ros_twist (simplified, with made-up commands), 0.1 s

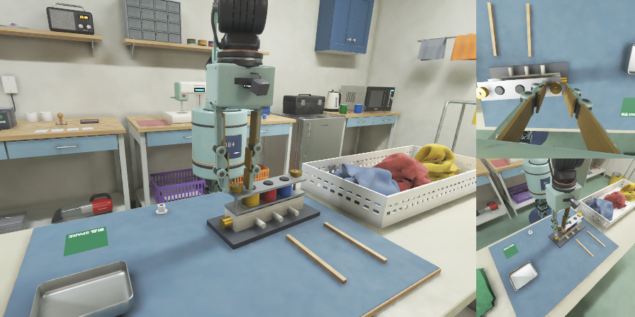R 765 -319 144, -1 1 -100, -12 -99 0, 45. Base. Camera 1240 -587 354, -83 47 -29, 49 87 3

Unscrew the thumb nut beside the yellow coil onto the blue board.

twist: {linear: {x: 0.000, y: -0.003, z: -0.002}, angular: {x: 0.00, y: 0.00, z: 0.00}}
gripper: {position: 0.045}
cmd_vel: {linear: {x: 0.000, y: 0.000}, angular: {z: 0.00}}
